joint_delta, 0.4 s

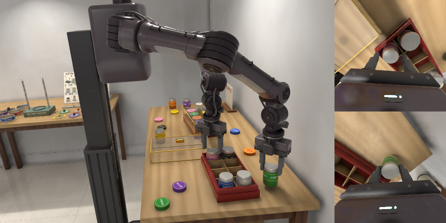R joints 79 32 -117 66 -56 4 79, 546 -261 77, 0 0 -100, 74 -67 0, 50. L joints 75 -6 -114 77 -65 -10 42, 368 -86 86, 0 0 -100, 74 -67 0, 64. Torso joints 879. Base. Camera 182 -1076 613, 1 94 -33, 100 -4 -7

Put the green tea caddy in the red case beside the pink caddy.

R574583522734432434615490 L546661511736474452599508 B500500500
